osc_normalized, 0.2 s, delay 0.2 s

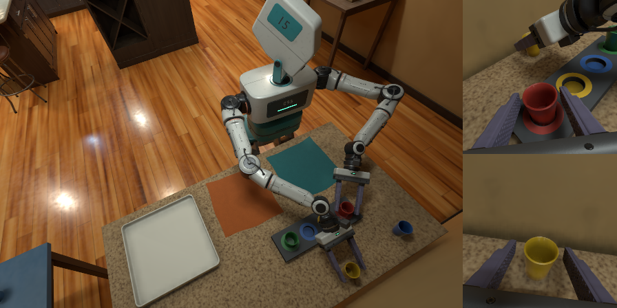R 819 -89 47, 86 7 -50, 8 -100 1, 80. L 623 32 56, 71 -50 -50, -57 -82 0, 67. Base. Camera 813 -467 995, -57 14 -81, 36 93 -8

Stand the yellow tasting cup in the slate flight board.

[-0.001, -0.005, 0.002, 0.012, -0.004, 0.001, 0.27, 0.000, 0.000, 0.000, 0.000, 0.000, 0.000, -0.07, 0.000, 0.000, 0.000]
